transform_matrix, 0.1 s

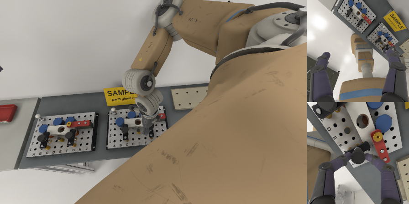R 218 -215 105, 0 -1 -100, 30 -96 1, 26, tips 0 -21 146, 0 21 146. L 402 77 527, 0 0 -100, 0 -100 0, 126, tips 0 75 146, 0 -74 147. Base. Head -49 60. Camera 59 -52 721, 33 -37 -87, -75 -66 0
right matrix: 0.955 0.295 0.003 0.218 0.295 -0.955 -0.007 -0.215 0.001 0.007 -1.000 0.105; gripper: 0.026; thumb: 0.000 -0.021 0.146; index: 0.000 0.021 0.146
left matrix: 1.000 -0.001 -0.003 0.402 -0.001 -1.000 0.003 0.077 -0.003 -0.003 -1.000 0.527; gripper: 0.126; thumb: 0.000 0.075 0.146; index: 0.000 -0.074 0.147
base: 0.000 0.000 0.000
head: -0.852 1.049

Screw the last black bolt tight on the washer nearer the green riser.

right matrix: 0.955 0.296 0.003 0.218 0.296 -0.955 -0.006 -0.215 0.002 0.007 -1.000 0.099; gripper: 0.011; thumb: 0.000 -0.009 0.141; index: 0.000 0.003 0.140
left matrix: 1.000 -0.001 -0.002 0.402 -0.001 -1.000 0.002 0.077 -0.002 -0.002 -1.000 0.527
